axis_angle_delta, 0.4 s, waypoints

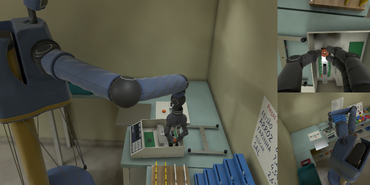R 627 -601 87, 0 0 -100, -87 49 0, 12, tips 0 -18 175, 15 16 177, -15 17 177. Base. Camera -79 -1553 1048, 39 78 -49, 89 -45 -1

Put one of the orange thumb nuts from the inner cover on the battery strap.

position: 0.0 -0.1 0.0; rotation: 0.00 0.00 -1.00 44.0; gripper: 0.0; thumb: 0.0 1.0 -0.4; index: 0.0 -0.7 -0.2; middle: 0.0 -0.8 -0.3
base: 0.0 0.0 0.0
